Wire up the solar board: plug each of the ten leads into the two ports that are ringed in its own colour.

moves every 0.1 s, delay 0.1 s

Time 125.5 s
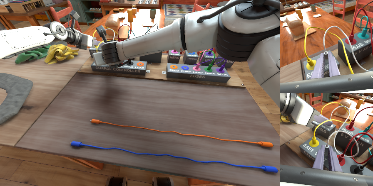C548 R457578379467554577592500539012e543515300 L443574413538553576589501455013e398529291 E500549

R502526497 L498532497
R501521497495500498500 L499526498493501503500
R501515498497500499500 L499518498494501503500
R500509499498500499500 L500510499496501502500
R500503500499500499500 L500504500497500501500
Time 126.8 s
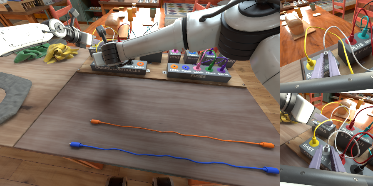C548 R457578378467554578592499539024e544514299 L444574411538555575589500455022e398528289 E500549

hold
R501497499 L499498499
R501494498 L499495498e498494498
R502488496 L498490496e496491496
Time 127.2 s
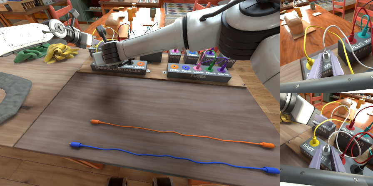C548 R457577377467554577592500539024e544513299 L443573411538555575589500455025e398527288 E500549

R504480493e505482495 L497483493e493487494
R507471488 L495477489
R510464483500500499500 L494470485500501501500
R518465480498498497500 L496470480498502503500
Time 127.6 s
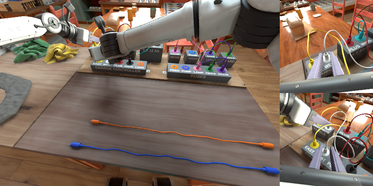C548 R459569374467554577592500540024e547507297 L442567408538555575589500455025e395522286 E500549

R527471477495496493500 L498474474496504507500
R534478475493494490500 L501479469494506510500
R537485474491491488500 L504485465492508513500
R540489475490490486500e535482486 L505489463491509514500
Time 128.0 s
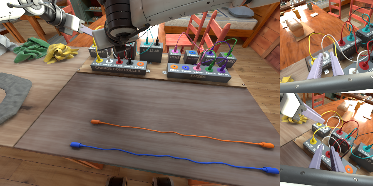C548 R470556365468561572589494545024e560494292 L441555397536562570586506450025e390513279 E500549

R541490475490490485500 L506491462491509514500
R541491474490491485500 L506492461491509514500
R541492474489491485500 L507492462490509515500e508479494
R541491475489490485500 L507491463490509515500e511478495
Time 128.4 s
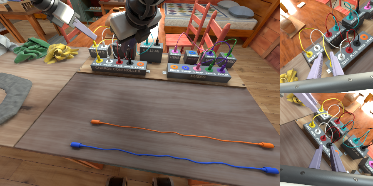C548 R488551354473577559579483559024e575488287 L444551380530577556576516437025e390504275 E500549

R540491475490490486500 L507491463491509514500
R536492478490491486500 L506493466491509514500
R530494482490491486500 L505494472491508514500
R523496487492492488500 L503496480492507511500
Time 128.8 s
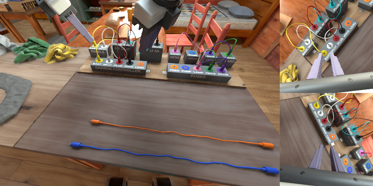C548 R507546342485590542563476574024e585487282 L447546363516590539561522424025e397494274 E500549

R515497492494495492500 L502497488495505508500
R507498495496498495500 L501499494497503504500
L501500498
hold
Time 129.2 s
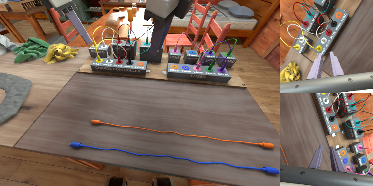C548 R512545339492594534555476580024e584486282 L448545358509594532554523419025e400492275 E500549

hold
L500500500
B496500495
B485500481
